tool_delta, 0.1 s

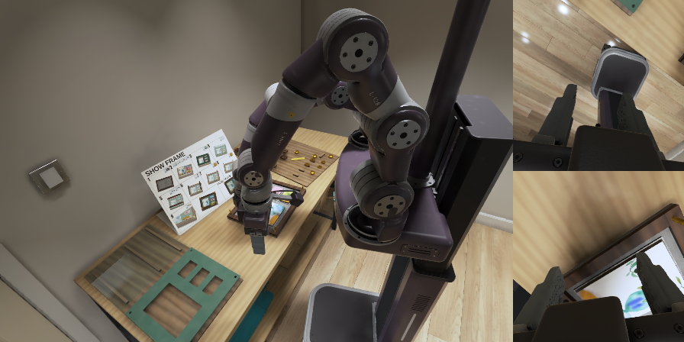R -105 783 757, -1 100 0, -56 0 83, 85. L -39 549 445, -2 100 0, 17 0 99, 50. Base. Camera 870, -6 60 80, 100 9 0

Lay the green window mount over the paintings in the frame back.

R501499500 L500499500500500500500 B523552501
